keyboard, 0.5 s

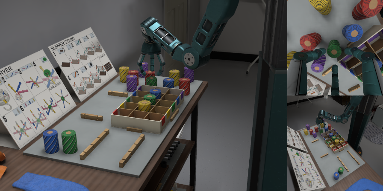R 23 609 1745, 0 100 -1, -9 -1 -100, 58, tips 0 -38 152, 33 19 152, -32 19 152. Base. Camera 729, -1 39 92, 100 2 0

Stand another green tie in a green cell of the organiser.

> f1 w2 x1
